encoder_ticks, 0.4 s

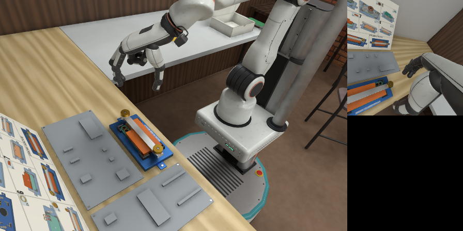R joints 5 -20 118 -48 68 36, 489 -118 181, -1 -1 -100, 66 -75 0, 90, tips 21 11 177, 34 122 178, 9 122 178, -14 58 93, -31 56 84. Torso joints 323. Base. Camera 837 396 616, -53 -52 -67, -77 63 12
2108,1820,3388,1499,2816,2453,90,21,11,177,34,122,178,9,122,178,-14,58,93,-31,56,84,323,0,0,2048

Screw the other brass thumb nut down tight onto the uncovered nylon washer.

2136,1776,3403,1581,2781,2320,90,21,11,177,34,122,178,9,122,178,-14,58,93,-30,56,84,323,0,0,2048
